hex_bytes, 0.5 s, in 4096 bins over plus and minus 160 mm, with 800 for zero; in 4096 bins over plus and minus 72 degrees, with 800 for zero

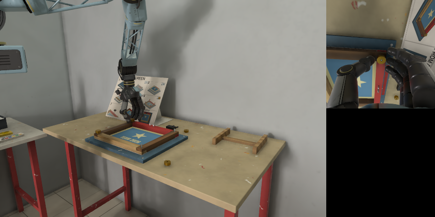R -181 368 1259, 3 100 1, 60 -3 80, 31, tips 0 -28 176, 30 26 178, 0 27 178, -30 25 178. Camera 433, -1 25 97, 100 2 0

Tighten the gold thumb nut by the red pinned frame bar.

80A8077FA8087EFA7FDEE8008548008007CC8018007A78028007AF7FF
